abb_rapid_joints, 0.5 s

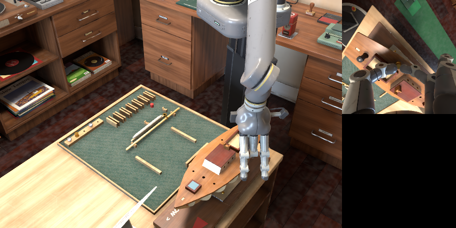R joints -68 51 -6 88 -5 48 -20, 325 543 979, 0 -1 -100, 42 91 -1, 5, tips 0 -17 158, 30 110 169, 0 12 160, -30 106 171. Torso joints 927. Base. Camera 888 1158 1806, -34 -69 -64, -89 46 -2
MoveAbsJ [-67.9,51.2,-6.5,88.5,-4.9,48.3,-19.6], vmax, fine, tool0;
g_MoveTo 5.2;
Set_thumb [0.0,-16.7,157.8];
Set_index [30.3,110.1,168.8];
Set_middle [0.0,11.9,159.9];
Set_ring [-30.3,105.8,170.9];
Set_torso [926.6];
Set_base [0.0,0.0,0.0];

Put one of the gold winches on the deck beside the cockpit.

MoveAbsJ [-67.9,51.3,-6.4,88.6,-4.9,48.2,-19.5], vmax, fine, tool0;
g_MoveTo 9.4;
Set_thumb [0.0,-19.2,157.9];
Set_index [30.3,111.6,168.3];
Set_middle [0.0,14.3,159.9];
Set_ring [-30.3,105.8,171.0];
